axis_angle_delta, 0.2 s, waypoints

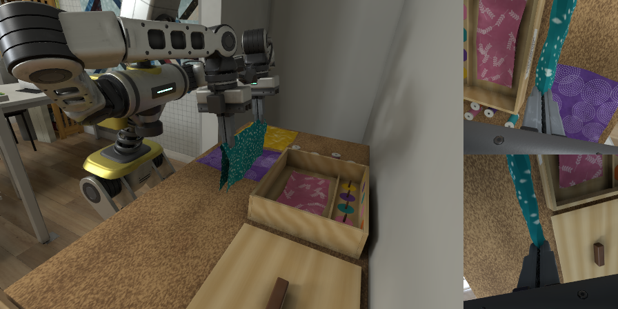R 402 -154 1012, 16 -1 -99, 99 -5 16, 2. L 412 43 1012, 16 0 -99, -99 5 -16, 2. Base. Camera 610 -636 1241, -34 83 -44, 91 40 5

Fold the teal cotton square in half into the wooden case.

right position: 2.4 1.2 0.1; rotation: 0.06 -1.00 0.00 1.1; gripper: 0.0
left position: 2.4 1.2 0.1; rotation: -0.26 -0.97 0.00 1.4; gripper: 0.0
